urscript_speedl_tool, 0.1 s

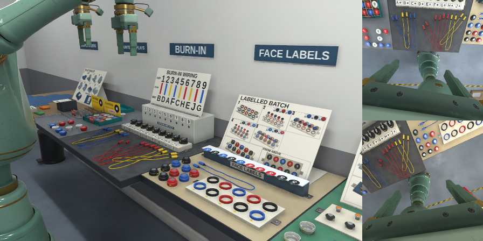R -190 50 1057, 0 100 0, 51 0 -86, 110. L -422 25 1336, 0 100 0, 51 0 -86, 110. Base. Camera 528, 0 28 96, 100 1 0

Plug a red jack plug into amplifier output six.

speedl(in_tool([0.000, 0.000, 0.000, 0.00, 0.00, 0.00]), a=5) # right
rq_move(0) # right
speedl(in_tool([0.000, 0.000, 0.000, 0.00, 0.00, 0.00]), a=5) # left
rq_move(0) # left
set_base([0.095, -0.030, -0.34])
